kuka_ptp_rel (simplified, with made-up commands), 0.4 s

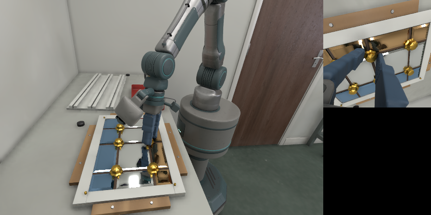R joints -44 20 116 6 34 68, 392 367 37, 10 17 -98, 47 86 20, 33. Torso joints 44. Base. Camera 440 808 405, -17 -86 -48, -99 15 8

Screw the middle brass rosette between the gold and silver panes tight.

PTP_REL {A1 2.05, A2 2.23, A3 -3.63, A4 7.49, A5 9.15, A6 -53.46}
